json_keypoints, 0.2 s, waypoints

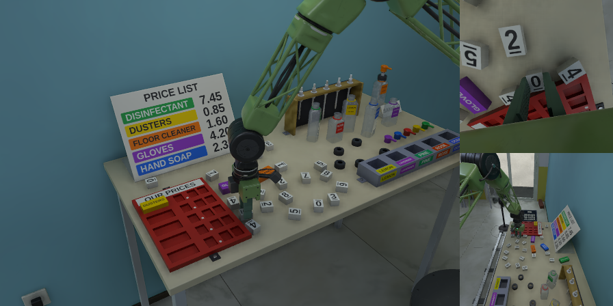R 864 165 830, 0 0 -100, -38 93 0, 24. Base. Camera 787 985 1540, 12 -84 -52, -99 -13 -2
{"arm": {"points": [864.6, 165.4, 950.3, 872.6, 144.7, 830.3, 855.7, 185.9, 830.3]}, "base": [0.0, 0.0, 0.000]}

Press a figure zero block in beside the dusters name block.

{"arm": {"points": [874.9, 163.2, 979.9, 878.0, 153.3, 859.9, 870.4, 172.6, 859.9]}, "base": [-0.2, -0.2, 0.001]}
